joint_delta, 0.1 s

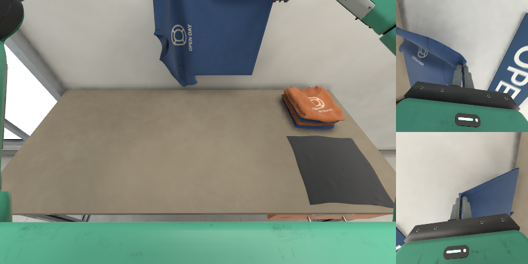R joints 102 36 -78 74 -121 67 -49, 854 -258 1264, 82 1 -57, -57 0 -82, 5. L joints 115 16 -89 59 68 -70 -43, 853 100 1354, 82 0 -58, 58 0 82, 4. Torso joints 624. Base. Head 0 52. Camera 132 -1 1408, 61 0 -79, 0 -100 0

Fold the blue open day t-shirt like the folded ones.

R496505499511496499507502 L498507499517495499511502 B500500500
